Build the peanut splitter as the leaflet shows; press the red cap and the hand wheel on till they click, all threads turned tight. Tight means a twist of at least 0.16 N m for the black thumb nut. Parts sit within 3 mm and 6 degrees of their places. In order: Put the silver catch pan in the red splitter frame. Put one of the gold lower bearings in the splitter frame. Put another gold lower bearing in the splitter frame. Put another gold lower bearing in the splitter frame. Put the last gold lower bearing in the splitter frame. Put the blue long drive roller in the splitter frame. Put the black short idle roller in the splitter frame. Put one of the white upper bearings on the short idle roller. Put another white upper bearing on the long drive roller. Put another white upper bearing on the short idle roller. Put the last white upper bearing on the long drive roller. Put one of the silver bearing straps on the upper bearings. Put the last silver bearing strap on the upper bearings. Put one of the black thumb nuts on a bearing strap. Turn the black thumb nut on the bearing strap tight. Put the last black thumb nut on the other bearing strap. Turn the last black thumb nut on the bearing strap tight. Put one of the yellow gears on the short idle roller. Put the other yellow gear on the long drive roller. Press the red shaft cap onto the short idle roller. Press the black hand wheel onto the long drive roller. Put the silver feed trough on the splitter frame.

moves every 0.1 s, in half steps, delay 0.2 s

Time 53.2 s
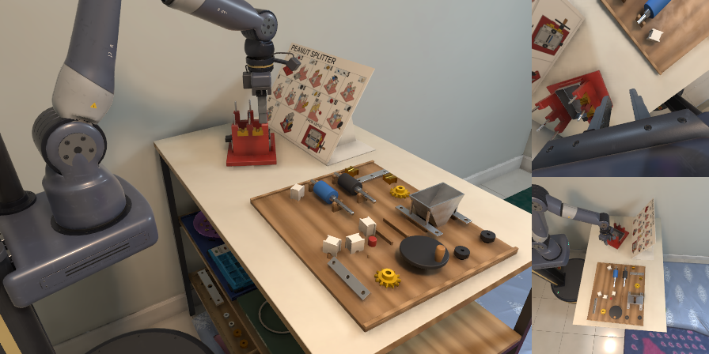C531 R495606492501600499504499400035e436503449

R566530494500434500500
R562528494500434500500
R556526494500442500500
R544520496500454500500
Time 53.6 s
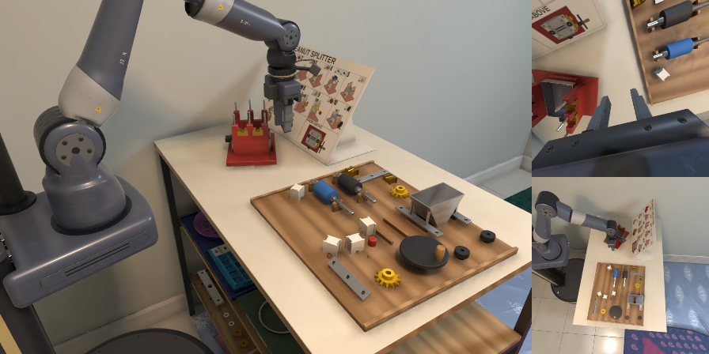C531 R509613491500600499549499413038e446509452

R534516496502464498500
R538516496502458498500
R550522494500448500500
R560528496500440500500
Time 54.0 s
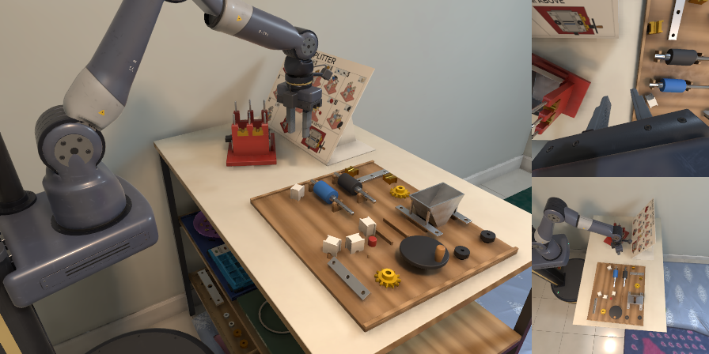C531 R519618491500600500576500435038e454515453

R564530496500434498500
R564530494500430498500
R564530494500430498500
R566530494500432498500
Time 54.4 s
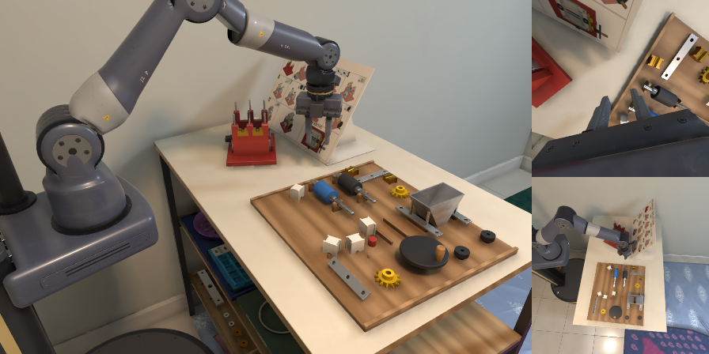C531 R532624490500600500597500477038e464524455

R564530496500432500500
R564530496500432500500
R562530494502434498500
R546538496502450498500
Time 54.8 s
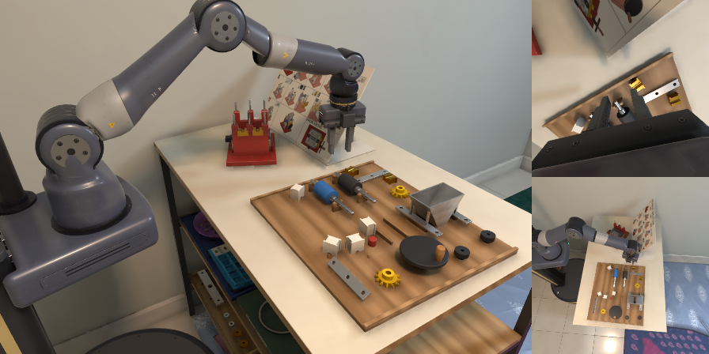C531 R547631489499600499595501530038e474538456

R528542498500470498500
R512528498500486498500
R502508498
hold
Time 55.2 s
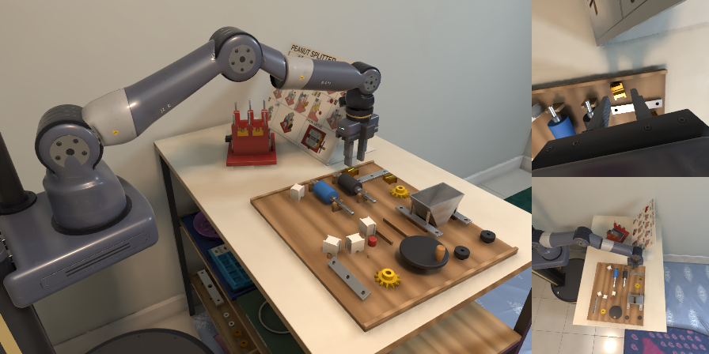C531 R556640489500600500581501559038e482553457

R498498500500500500500
hold
hold
hold
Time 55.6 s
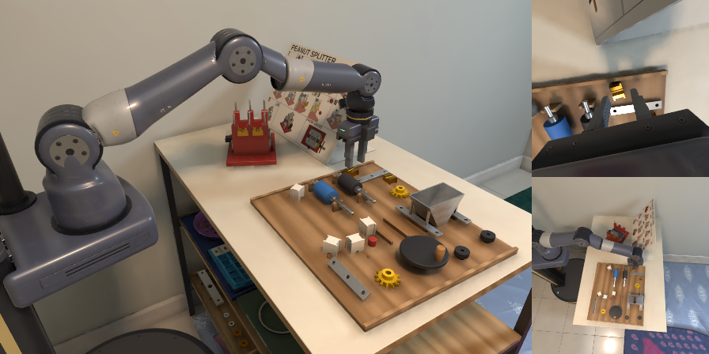C531 R556640489500600500580500559038e482554457

R492514498
R488528500
R490532500
R496528500
R498516498
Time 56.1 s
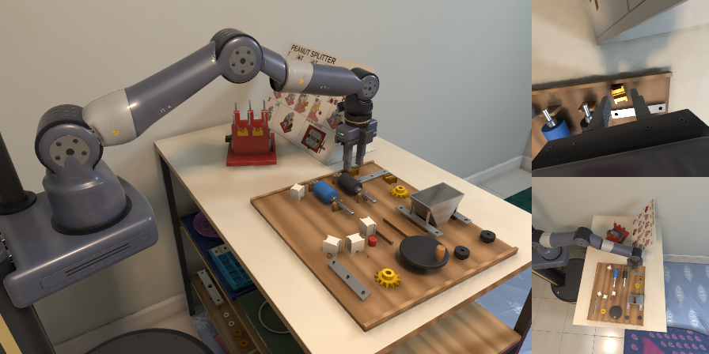C531 R555644489500600500580500559038e482555457

hold
hold
hold
R500498500500500500462
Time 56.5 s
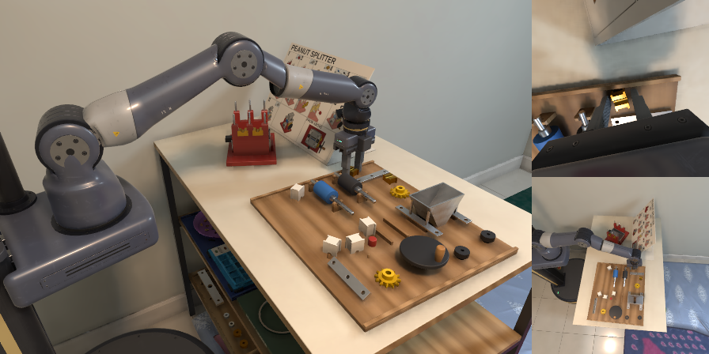C531 R554648489500600500580500559038e482556457

hold
hold
hold
hold
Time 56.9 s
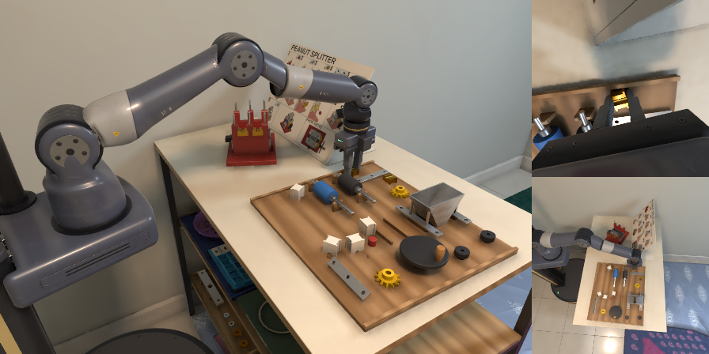C531 R555648489500600500580500559023e482556457

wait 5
R496498498
hold
hold
R498498500
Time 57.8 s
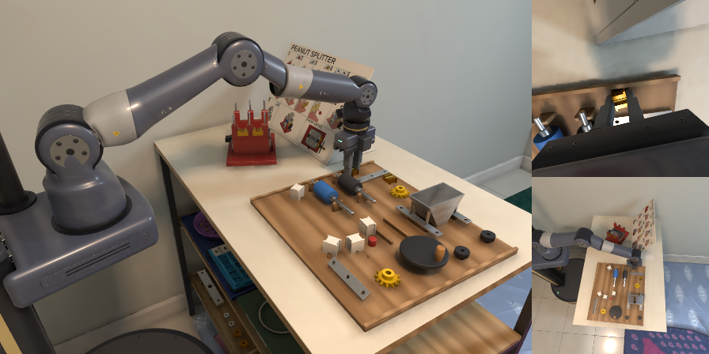C531 R554648489500600500580500559023e482556457

hold
R498492500
R498468498
R494440498500498500500
R482414500500496500500
R468398502500492500500
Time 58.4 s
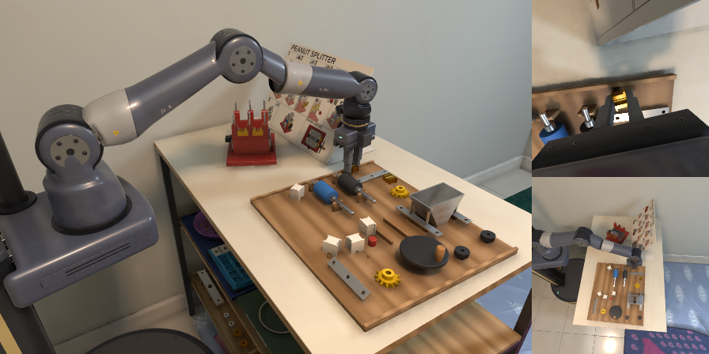C531 R554643489500600500580500560023e482554457

R450396502500488500500
R436404504500484500500
R426412508500482500500
R420418512500480500500
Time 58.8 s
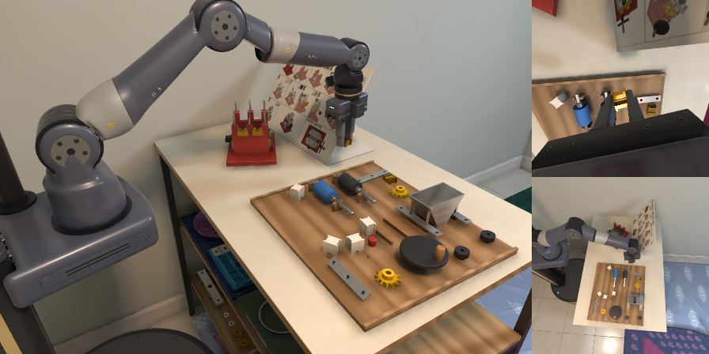C531 R546622489500600500576500565023e474538455

R412428523500476502500
R408440535500472502500
R406456549500468500500
R404470557500466500500
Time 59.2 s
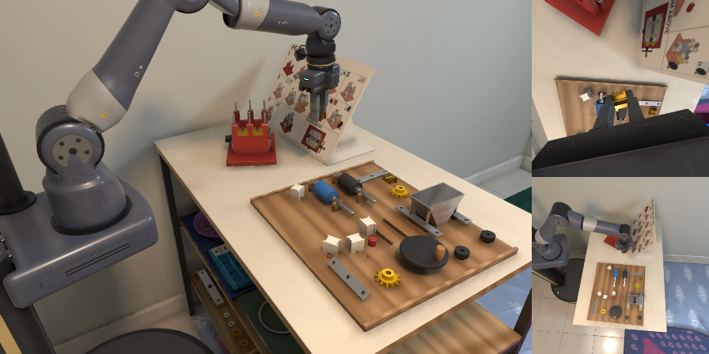C531 R528605494500600500564499577023e460520454

R408482565500464502500
R414490573500464502500
R420500582500464500500
R427508586500466500500
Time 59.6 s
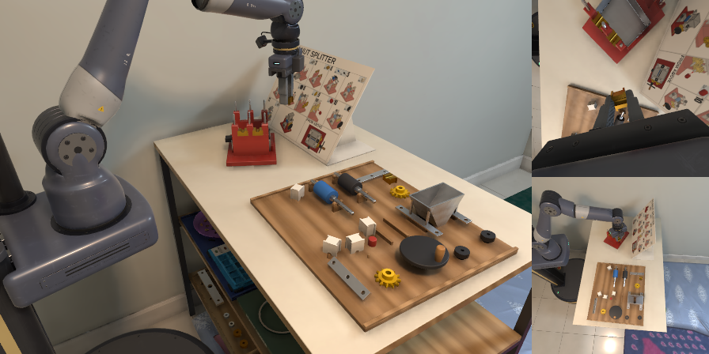C531 R508599507500600500541500591023e446511456

R439512592500468500500
R449512600502468500500
R461514602502470500500
R473516594500474500500
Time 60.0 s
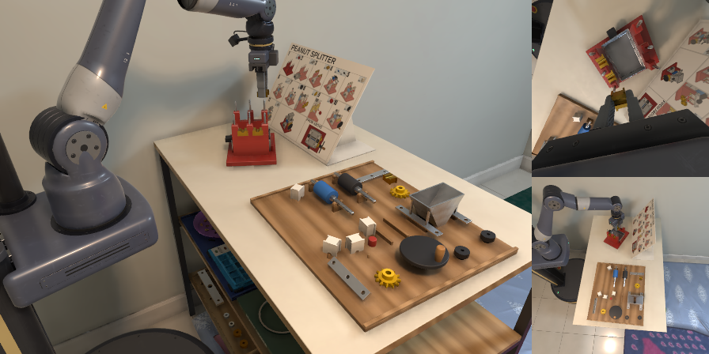C531 R493601527501600500516500599023e441512465

R484526566500482500500
R492534538502490500500
R498522514
hold
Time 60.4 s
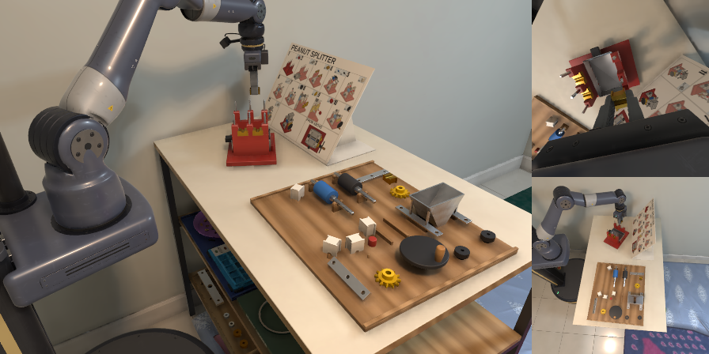C531 R488607545501600499499501600023e441521478

R500498496
hold
hold
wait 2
R500498496
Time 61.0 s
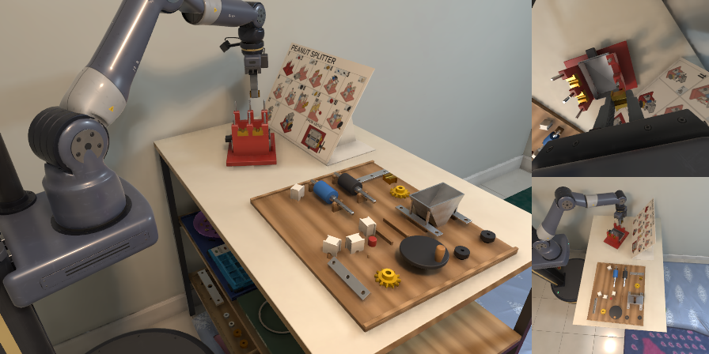C531 R488609546501600500499500600023e441523479

hold
R500498496
hold
R500496496
hold
R502506498500500502500
R506524498
R506536498500498502500
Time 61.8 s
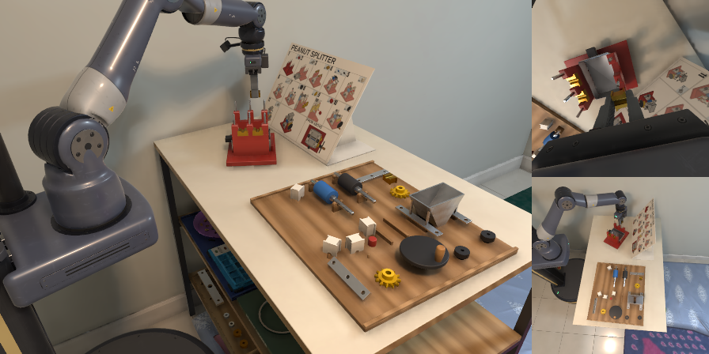C531 R488609546501600500499500600023e442523479

R502538498
R500538498
R500530498
R500526498
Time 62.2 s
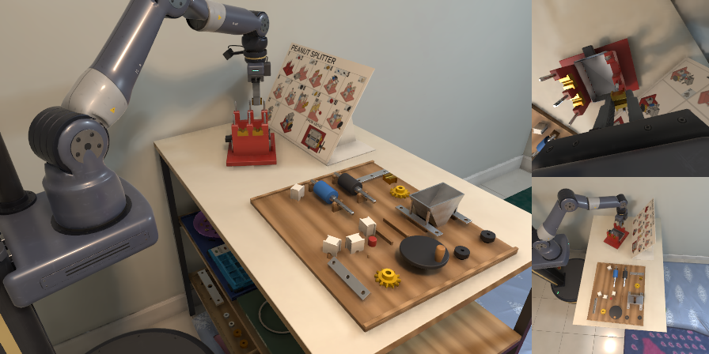C531 R489616546499600500498500600023e444526481

R500522498
R500520498
R500520498
R500522498
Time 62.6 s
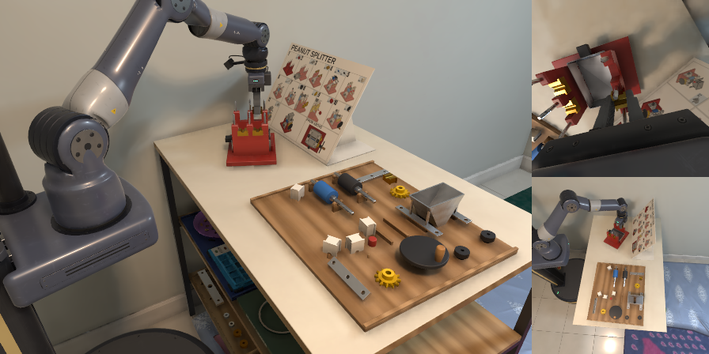C531 R489623546499600500498500600023e445529482

R500522498
R500516496
hold
hold
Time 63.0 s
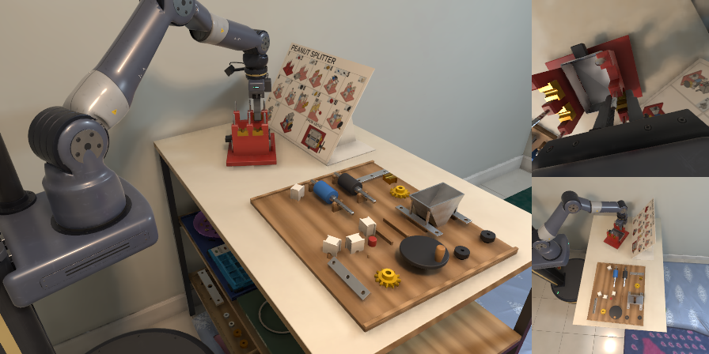C531 R489628546499600500498500600023e446531484

hold
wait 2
R500500498500502500512
hold
R500498498500500500500
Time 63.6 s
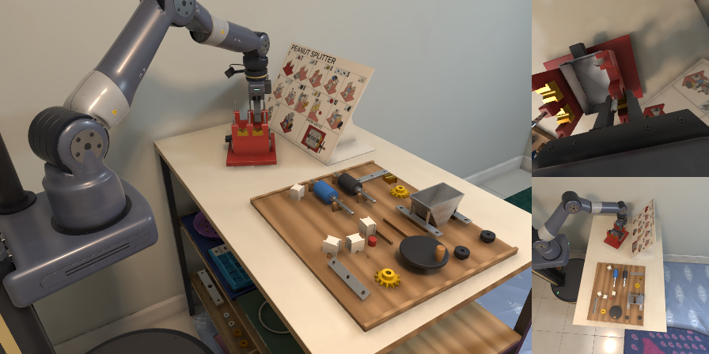C531 R489629546499600500498500600023e446531484

hold
R498488498
R498474498
R500460498
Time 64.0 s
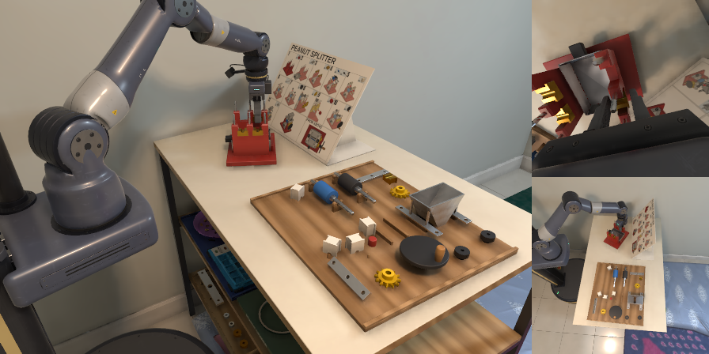C531 R489629546499600500498500600035e446531484

R500456496
R498448496
R498436498
R500436498
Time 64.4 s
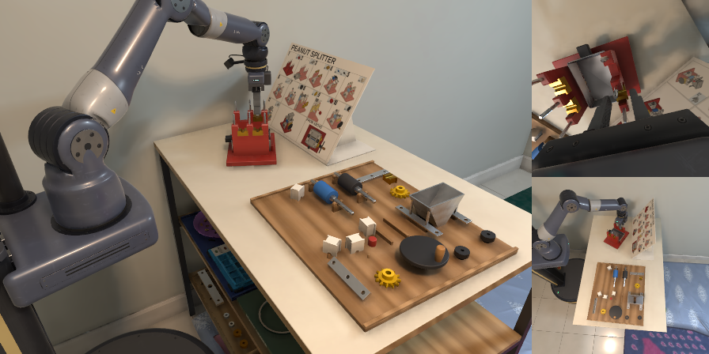C531 R489620546499600500498500600035e445528482

R500444496
R500462496
R498480496
hold
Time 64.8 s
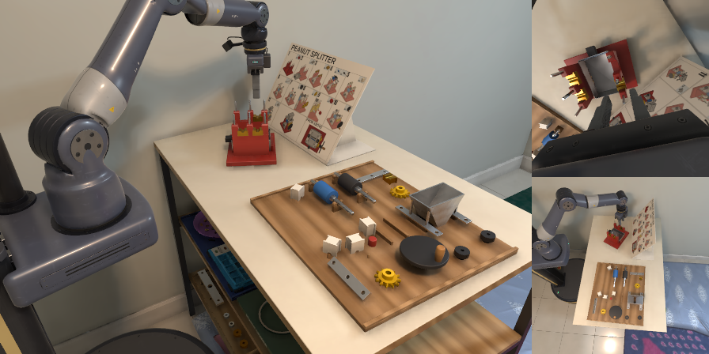C531 R489608546499600500498500600035e443524480

hold
hold
R524494480502508500503
R552490458504520498500
R574486440506528498500
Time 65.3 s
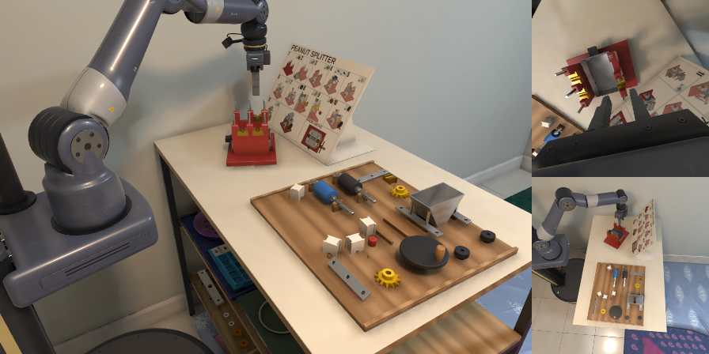C531 R489606546499600500498500600035e442524479

R584484430506532498500
R586484429504534498500
R582486434504532496500
R566490446504526496500
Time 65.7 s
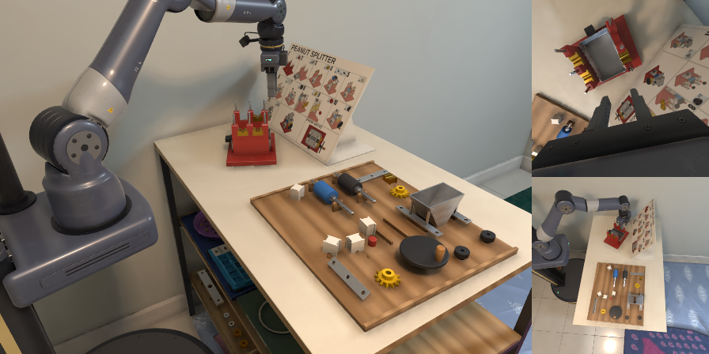C531 R504604535501600503518497598038e448522472

R550492458504520498500
R540494466502516498500
R542494466502516498500
R556496454504522498500
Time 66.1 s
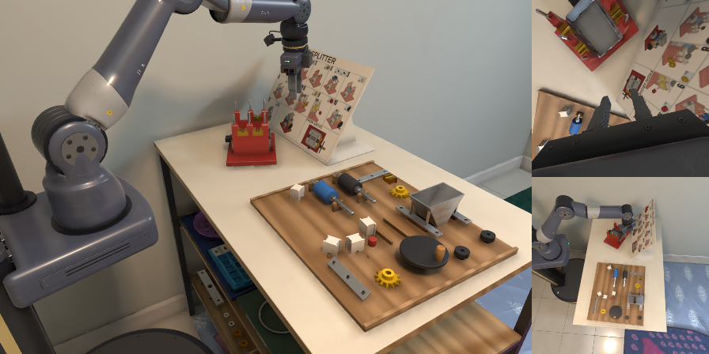C531 R519602523503600506537493593038e454522466

R574500440504530498500
R586506431506534496500
R590512427506536496500
R592520427506536496500
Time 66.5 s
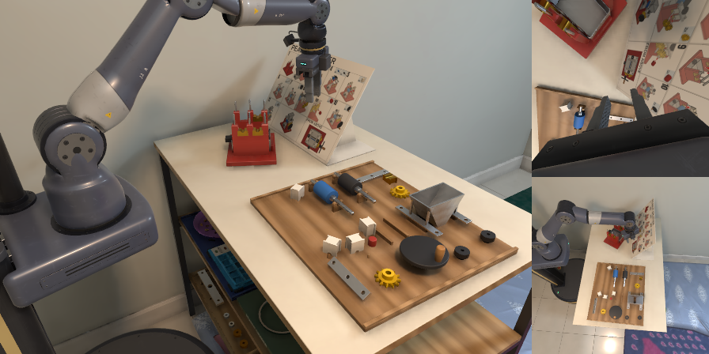C531 R532602514505600508553491584038e460525462

R592530427504534496500
R586544431504532496500
R580556436506532496500
R574570440506530494500
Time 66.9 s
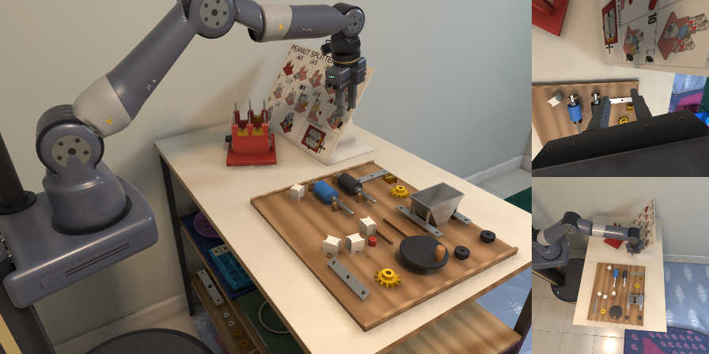C531 R553606498510599510573486567038e471533456

R568582446504526496500
R562586452502522496500
R554584458502520496500
R534570472502514496500
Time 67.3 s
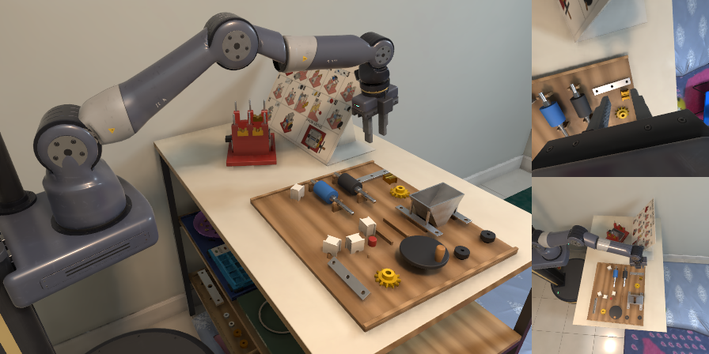C531 R570622485515598511586482548038e482549450

R518556484502508498500
R506530496
R500510498
hold
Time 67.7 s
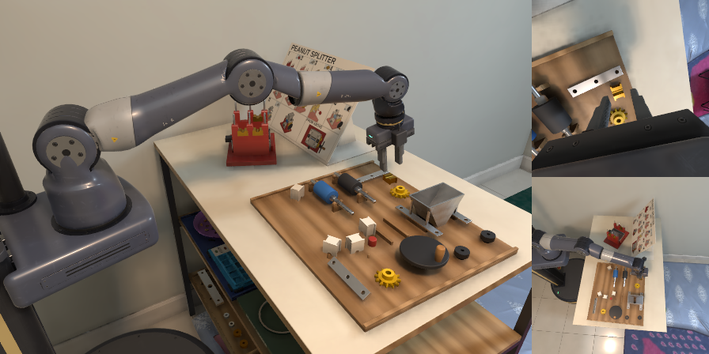C531 R578638478518598510590480538038e488564448

hold
hold
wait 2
R496498502
hold
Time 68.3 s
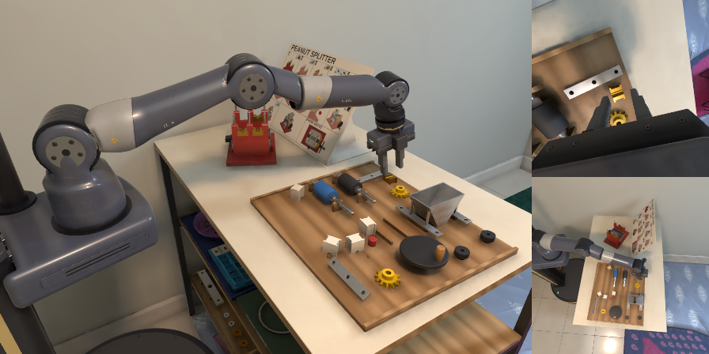C531 R579640478518598510590480538038e488565448

hold
hold
R498510500
R498524500
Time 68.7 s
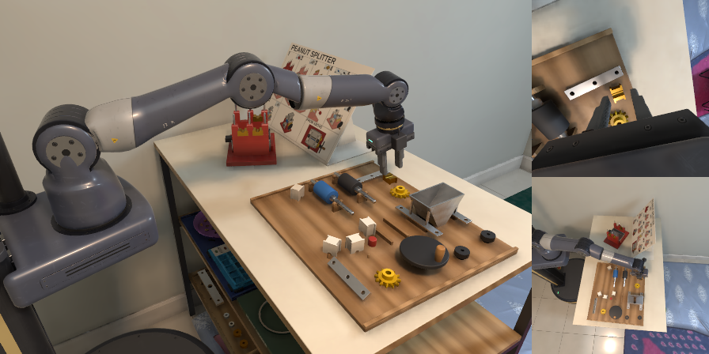C531 R578640478518598510590480538038e488565448

R498530500
R498526498500500498500
R498514498
hold
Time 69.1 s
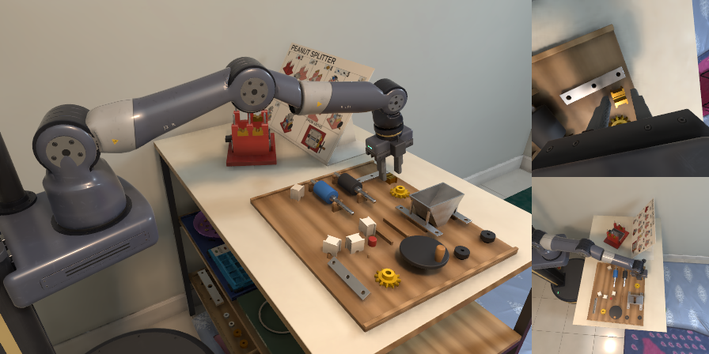C531 R578645478518598510590479538038e488567448

R498498500
R498498500500500500462
hold
hold
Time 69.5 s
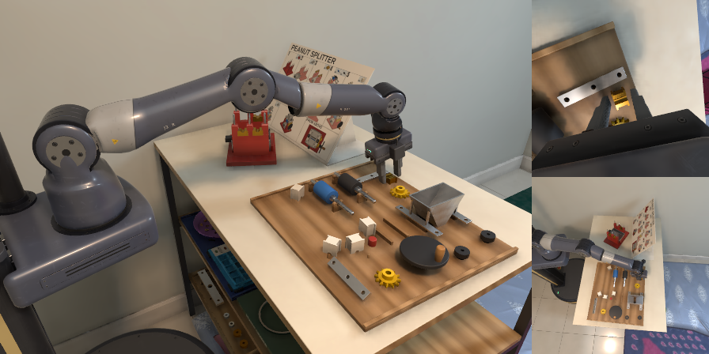C531 R578646478519598510590479538037e488567448

hold
hold
hold
hold
hold
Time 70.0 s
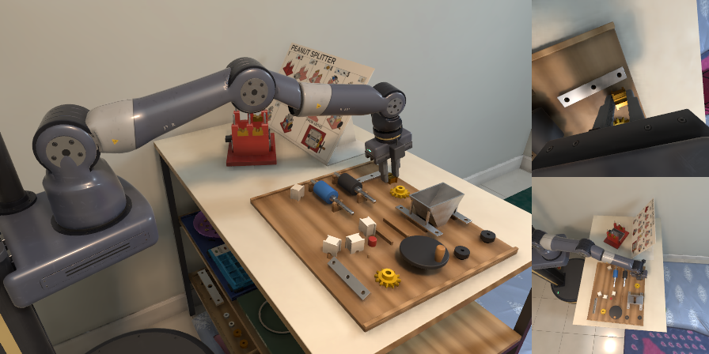C531 R578646478518598510590479538024e488567448

R498480500
R498462498
R498456498
R496462498
R498476500
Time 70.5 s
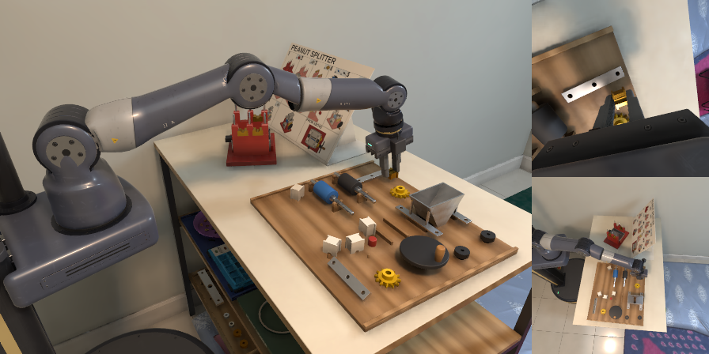C531 R578641478519598510590479538023e488565448

R498490500
hold
hold
B499500500
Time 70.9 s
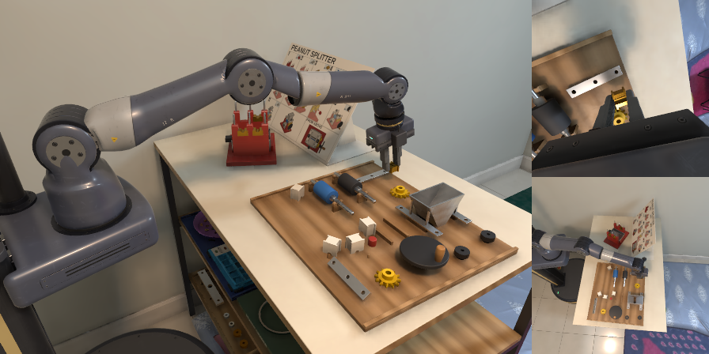C531 R578637478518598510590479538023e487563448

B497501500
B496502500
hold
hold
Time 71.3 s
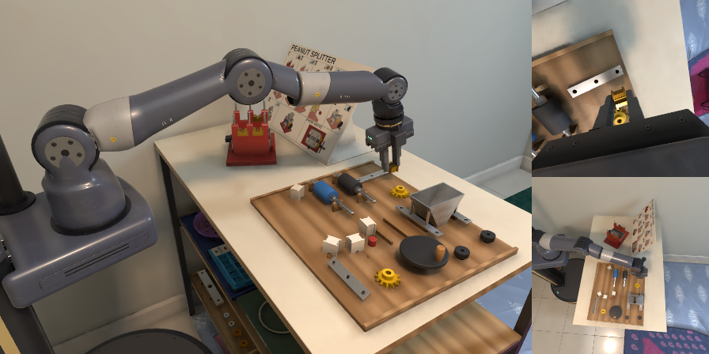C531 R577637478518598510590479538023e487563448

hold
hold
hold
R482472510500494500500
R464442524498488502500
